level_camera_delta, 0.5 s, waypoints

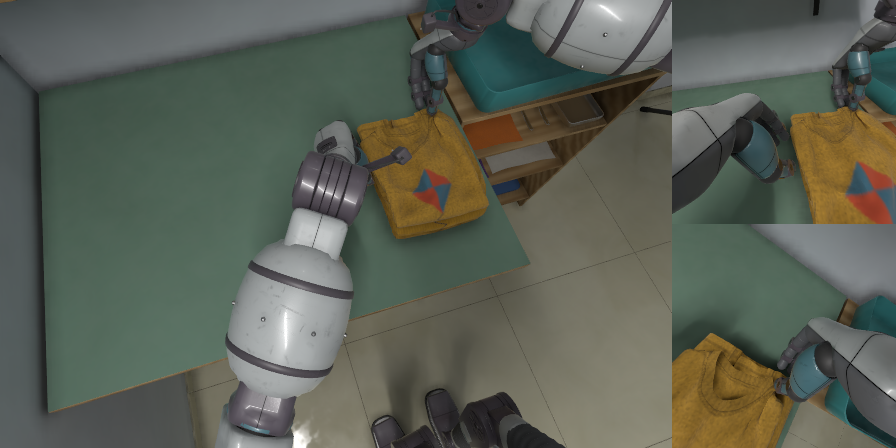R 202 655 540, 9 88 -47, -31 47 82, 16, tips 22 40 153, 30 76 154, 6 76 155. L 57 645 382, 40 90 16, 43 -3 -90, 37, tips 21 -29 153, 30 -87 154, 6 -87 155. Base. Camera 721, 2 93 38, 100 -2 0

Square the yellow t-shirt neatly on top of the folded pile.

R501507497500500500501t500500500i500500500m500500499 L500500500500500500501t500500500i500500500m500500500 B500500500
